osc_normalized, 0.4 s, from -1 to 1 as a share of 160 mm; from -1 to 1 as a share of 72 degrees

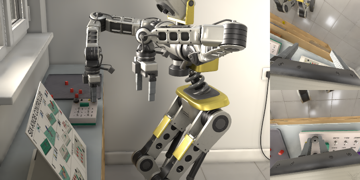R 407 -108 62, 0 0 -100, 9 100 0, 24. L 321 312 223, 0 0 -100, 0 100 0, 110. Base. Camera 830 1588 710, -33 -89 -33, -94 34 1

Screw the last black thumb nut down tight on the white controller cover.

[0.001, -0.003, -0.001, 0.000, 0.000, -0.637, 1.00, 0.000, 0.000, 0.000, 0.000, 0.000, 0.000, -1.00, 0.000, 0.000, 0.000]
